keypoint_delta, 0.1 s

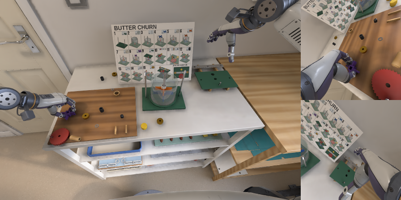R 286 299 510, 0 100 0, -23 0 97, 96, tips 15 -33 110, 21 126 111, 4 126 112, -12 126 109, -30 122 88. L -378 503 335, 0 100 0, -63 0 -78, 21, tips 16 -32 123, 22 -68 125, 7 -69 124, -10 -40 61, -21 -40 55. Base. Head -6 51. Camera 531, 0 77 64, 100 0 0

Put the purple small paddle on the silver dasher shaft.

R500500500500500500499500500i500500500m500501499r500500500l500500500 L500499500508500511492500489t500494499i501505500m499505499r500500498l500500498
